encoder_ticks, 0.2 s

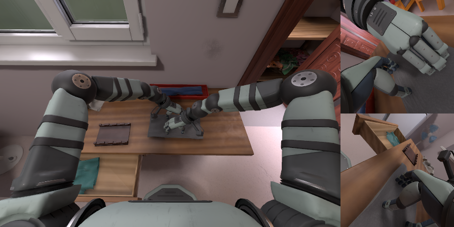R joints 110 23 42 107 11 -13 -94, 426 -24 817, -1 0 -100, 1 100 0, 62, tips 13 2 105, 17 77 105, 3 77 105, -11 77 102. L joints 105 8 40 80 5 -27 -89, 511 -24 816, 0 1 -100, 0 100 1, 61, tips 12 -3 104, 18 -76 105, 4 -77 105, -11 -77 102. Torso joints 690. Base. Head 0 55. Camera 127 0 1412, 57 0 -82, 0 -100 0
3299,2313,2529,3261,2170,1901,975,62,13,2,105,17,77,105,3,77,105,-11,77,102,3248,2144,2506,2958,2103,1739,1038,61,12,-3,104,18,-76,105,4,-77,105,-11,-77,102,690,0,0,2048,2049,2674

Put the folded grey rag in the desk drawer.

3288,2310,2525,3254,2164,1905,969,62,13,2,105,18,77,105,3,76,105,-11,77,102,3237,2140,2503,2950,2098,1742,1035,61,12,-2,104,18,-77,105,4,-77,105,-11,-77,102,690,0,0,2048,2049,2674
